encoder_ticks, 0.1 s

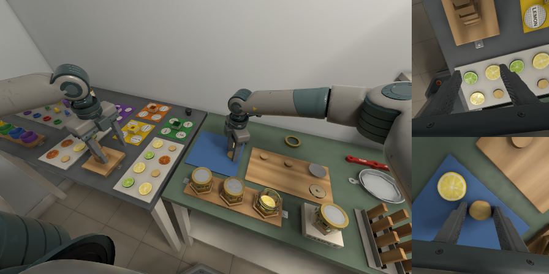R joints 93 3 -110 82 -83 71 -46, 602 79 21, 0 0 -100, -83 -55 0, 52. L joints 99 90 -95 132 92 -92 126, 380 467 130, 0 0 -100, 99 -11 0, 74. Torso joints 707. Base. Head 20 45. Camera 131 31 585, 66 24 -71, 34 -94 0
3111,2078,798,2981,1098,2855,1527,52,3173,3068,963,3553,3094,996,3485,74,707,0,0,2048,2275,2560

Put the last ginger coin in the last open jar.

3112,2079,797,2985,1093,2851,1532,49,3173,3068,963,3553,3094,996,3485,74,707,0,0,2048,2274,2560
